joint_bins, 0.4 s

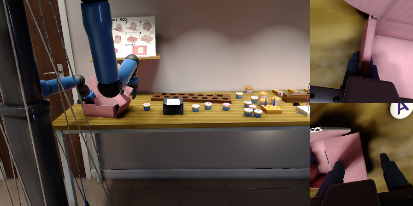R joints -8 2 106 15 -92 12, 485 -100 127, 23 30 -93, 0 -95 -31, 70. L joints -9 -7 95 -5 -62 11, 483 166 25, 45 1 -89, 0 -100 -1, 13. Torso joints 789. Base. Camera -672 -720 493, 89 34 -31, 35 -94 -4

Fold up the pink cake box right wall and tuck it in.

91 122 127 102 160 160 191 128 128 128 128 128 128 0 128 128 128 128
